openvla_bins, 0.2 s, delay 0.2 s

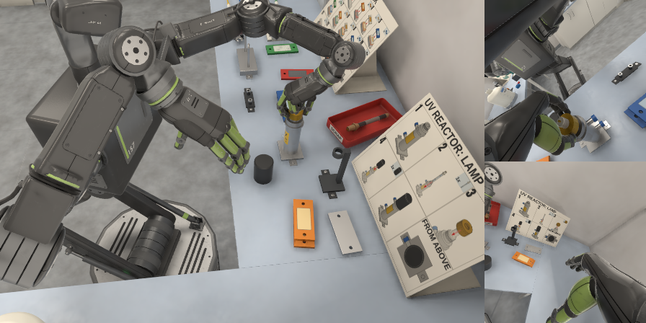R -55 -20 682, 0 62 78, 97 20 -16, 96, tips 15 -12 123, 21 106 124, 4 106 125, -13 107 122, -28 104 102. L 151 -141 1091, 0 63 78, 100 -3 2, 35, tips 14 -21 124, 24 -71 126, 6 -71 126, -10 -43 56, -22 -42 51. Base. Camera 937, 0 -62 -78

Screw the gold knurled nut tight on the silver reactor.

128 128 128 128 128 128 255 128 128 128 128 128 128 128 128 128 128 128 128 128 128 128 129 128 128 130 82 70 139 128 130 128 128 123 128 128 124 128 128 130 133 128 129 130 128 128 128
